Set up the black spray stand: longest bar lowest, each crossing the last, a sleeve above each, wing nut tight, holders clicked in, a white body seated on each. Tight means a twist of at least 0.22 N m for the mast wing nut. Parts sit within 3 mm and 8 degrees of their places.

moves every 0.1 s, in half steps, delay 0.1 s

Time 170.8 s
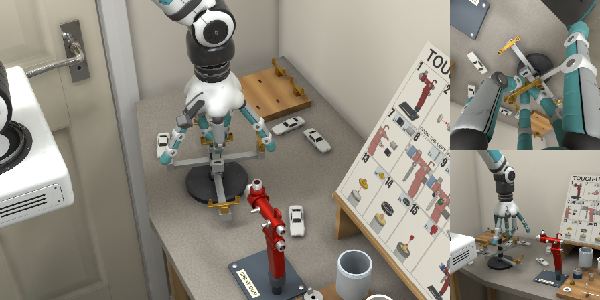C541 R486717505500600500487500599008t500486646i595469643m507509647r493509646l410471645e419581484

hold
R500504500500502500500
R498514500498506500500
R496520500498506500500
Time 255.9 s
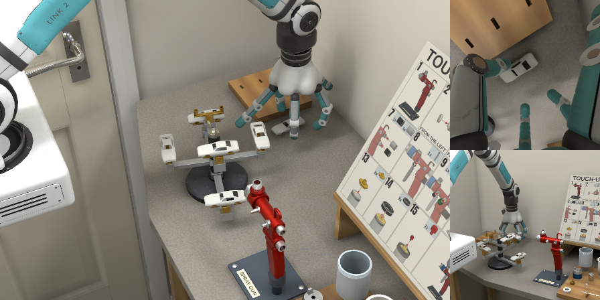C541 R526748555500600500549500413079t500452647i612464629m528539647r472539646l388464630e460619516

R498530498
R498520498
R498510496
hold
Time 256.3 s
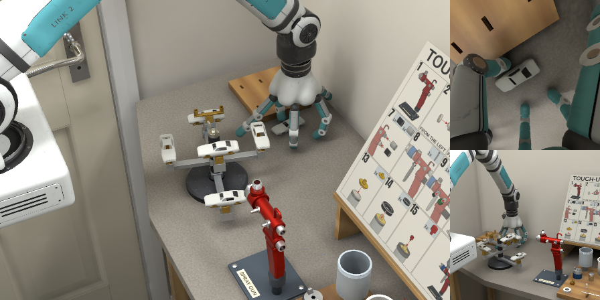C541 R526754555500600500549500413079t500452647i612464630m528539646r472539646l388464630e461621517

hold
Rt500504500m498498500r502498500l499499499
Rt500506500m497496500r503496500
hold
Rt500506500m497496500r503496500l499500499
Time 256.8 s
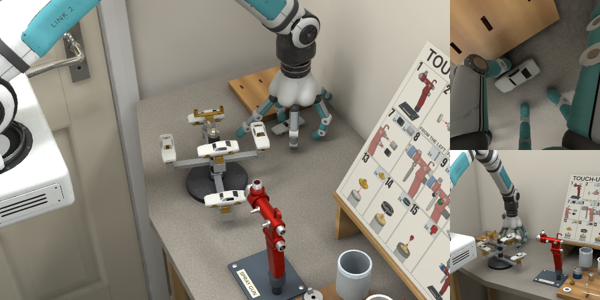C541 R526754555500600500549500413076t500454647i612464630m527538646r473537646l388463630e461622517

Rt500506500m497496500r503496500
Rt500506500m497496500
Rt500506499m497496500r503496500
Rt500506499m497496500
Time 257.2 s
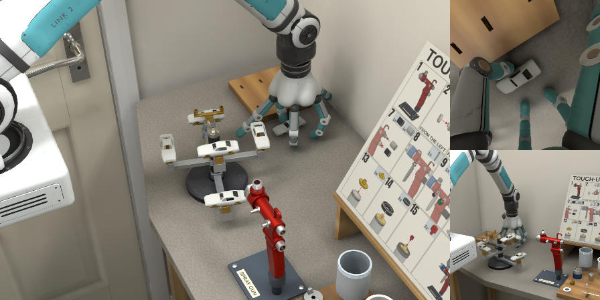C541 R526754555500600500549500413063t500461647i612464630m524533646r477532646l389464631e461622516

Rt500506500m497496500r502496500
R498502498r503497500
Rt500504500m497497500r503497500
Rt500505500m497496500r503497500
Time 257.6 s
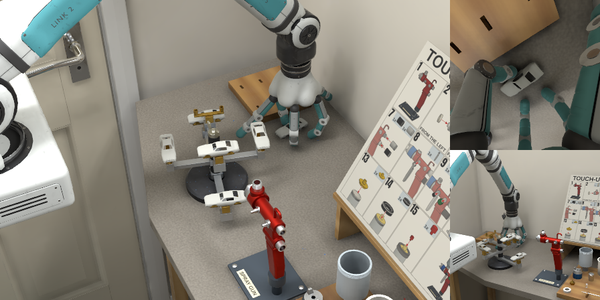C541 R526754555500600500549500413053t500467647i612464630m521529646r479528646l389464631e461622517

Rt500505500r502497500
Rt500505500m498496500r502497500
Rt500505500m498496500r502497500
Rt500505500m498496500r502497500
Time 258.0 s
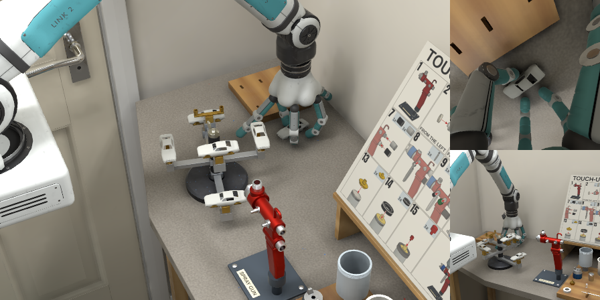C541 R526754556500600500549500413043t500473646i612464630m518525646r482525646l389464631e461622517

Rt500505500m497497500r502497500
Rt500504500m497497500r502497500
Rt500504500m497497500r502497500
Rt500504500m498497500r502497500
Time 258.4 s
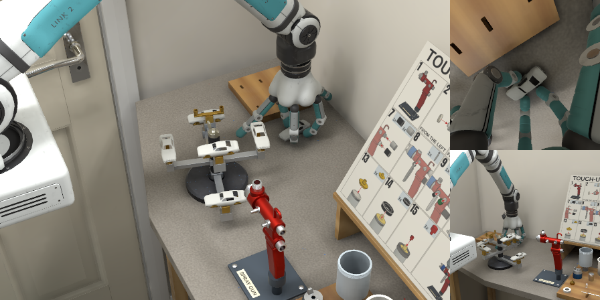C541 R526754556500600500549500413034t500478646i612464630m515521646r484522646l389464631e461622517

Rt500504500m498496500r502497500
Rt500499500m498496500r499500500
Rt500503498i500500501m499498499r501498499l499500499
Rt500507496i496501504m497496497r503495497l501500501
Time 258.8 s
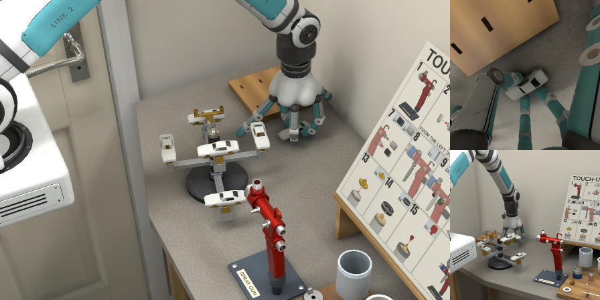C541 R526753555500600500549500413030t500479647i612463630m514519647r485521647l389464631e461622517

Rt500511495i494502505m496495496r505493496l505501504
Ri493503506m496494497r504494497l507502506
R498496496t500508496i494502505l507502505
R498488496i494502505m497493497l506502505
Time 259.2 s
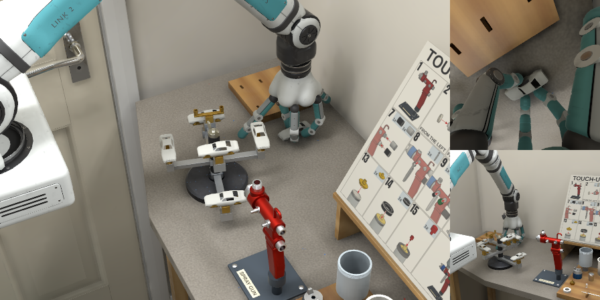C541 R526754556500600500549500413027t500481646i606466635m513519646r486520645l394465636e461622517

R498472496t500508496i494502504l505502504
R498454496i496501503l506502504
R498434496r502494498l502501501
R498412496500502500500i497501502
